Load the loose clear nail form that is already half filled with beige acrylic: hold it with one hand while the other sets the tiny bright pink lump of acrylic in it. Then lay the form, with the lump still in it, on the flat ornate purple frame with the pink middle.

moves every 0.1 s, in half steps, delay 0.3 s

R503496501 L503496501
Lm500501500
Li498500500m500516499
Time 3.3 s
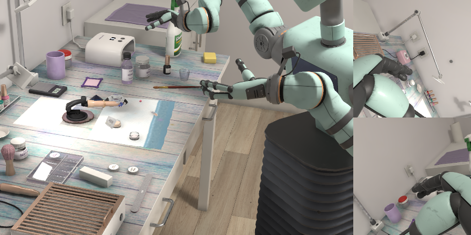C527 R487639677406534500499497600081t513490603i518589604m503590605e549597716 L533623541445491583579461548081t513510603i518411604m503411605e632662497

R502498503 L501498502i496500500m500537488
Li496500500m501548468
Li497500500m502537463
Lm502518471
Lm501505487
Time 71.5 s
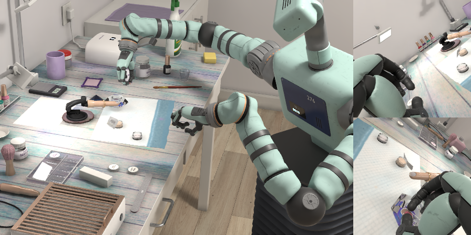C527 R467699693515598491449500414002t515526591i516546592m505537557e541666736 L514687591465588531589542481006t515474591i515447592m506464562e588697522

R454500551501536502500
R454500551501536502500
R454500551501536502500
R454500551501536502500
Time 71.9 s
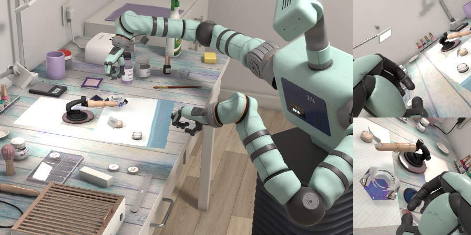C527 R456700705513598487427500431002t515526591i516546592m505537557e538665734 L514687591465588531589542481006t515474591i515447592m506464562e588697522

R454500551501536502500
R455500548503534501500
R459502544503532501500
R463508536502530503500
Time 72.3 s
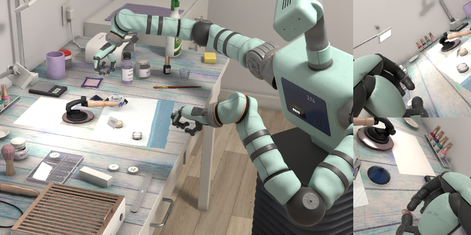C527 R447701715509598484413500451002t515526591i516546592m505537557e535664732 L514687591465588531589542481006t515474591i515447592m506464562e588697522

R469514530502524503500
R482526516501516502500 L503496501
R493532500501510502500
R501530495
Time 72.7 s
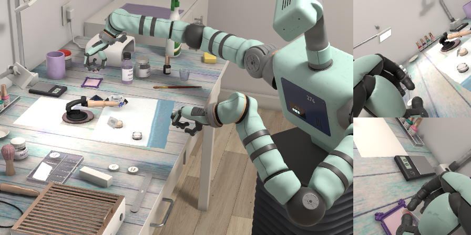C527 R436704726504598483403500476002t515526591i516546592m505537557e526666724 L514687591465588531589542481006t515474591i515447592m506464562e588697522

R504522495
R504510495
hold
hold
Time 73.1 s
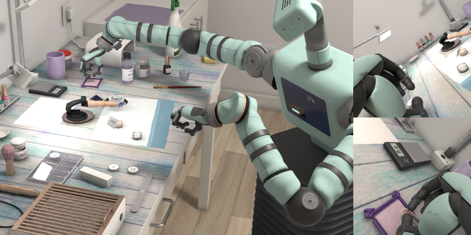C527 R433710727503598483402500482002t515526591i516546592m505537557e526669724 L514687591465588531589542481006t515474591i515447592m506464562e588697522

R506496499
hold
hold
hold
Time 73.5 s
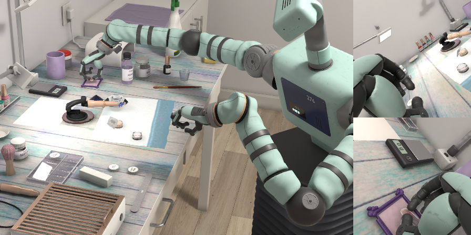C527 R433712727503598483402500482002t515526591i516546592m505537557e526670724 L514687591465588531589542481006t515474591i515447592m506464562e588697522

hold
R505494497
hold
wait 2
R505502497
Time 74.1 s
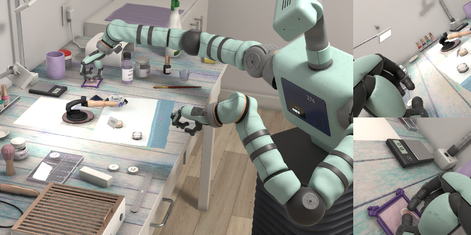C527 R433712727503598483402500482002t515526591i516546592m505537557e526670724 L514687591465588531589542481006t515474591i515447592m506464562e588697522

R507510496
R508510498
R506506499
hold
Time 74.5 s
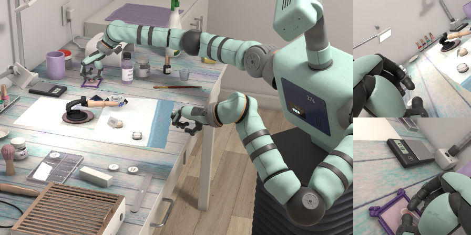C527 R434714726503598483402500482002t515526591i516546592m505537557e527670724 L514687591465588531589542481006t515474591i515447592m506464562e588697522

hold
hold
Rt500501499i500499499
Rt499500500i500499500
Rt500499500i500501500
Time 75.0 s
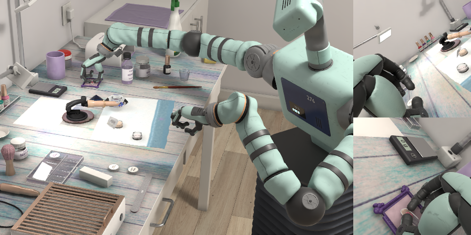C527 R434715726503598483402500482002t515526591i516546592m505537557e527671725 L514687591465588531589542481006t515474591i515447592m506464562e588697522

Rt500498500i500502500
Rt500497500i500503500
Rt500495500i499509500m500500502
Rt500498500m500500503
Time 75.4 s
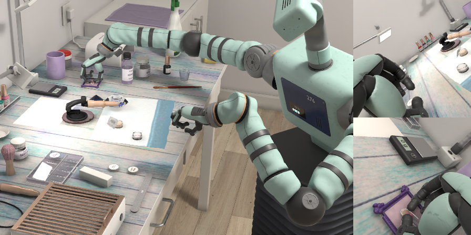C527 R434715726503598483402500482003t515526591i516546592m505537557e527671725 L514687591465588531589542481006t515474591i515447592m506464562e588697522

Rt500501500i499506500m500500504
Ri499502500
Rm500500502
hold
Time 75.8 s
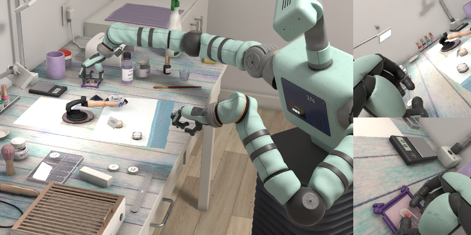C527 R434715726503598483402500482011t515522591i515554592m505536560e527671725 L514687591465588531589542481006t515474591i515447592m506464562e588697522

hold
R504480500t499494500i499505500
R503460498i499506499
R508438498500500504500t499494500
R514428496502502511500i500503500
